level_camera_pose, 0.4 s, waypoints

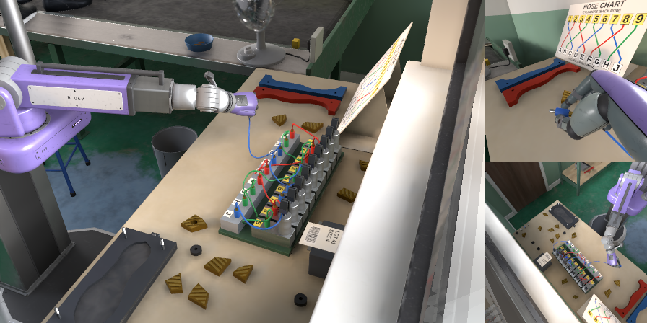R -29 864 1414, -3 74 68, 99 -8 13, 0, tips 15 36 122, 16 61 122, 7 33 73, -8 30 66, -17 31 59. Base. Camera 962, -3 61 79, 100 4 0
R493716604497574568599492513000t500500500i500500500m500500500r500500500l500500500 B500500500

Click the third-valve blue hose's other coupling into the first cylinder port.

R493715603498574567599491513000t501505498i500494499m500500499r500500497l501500499
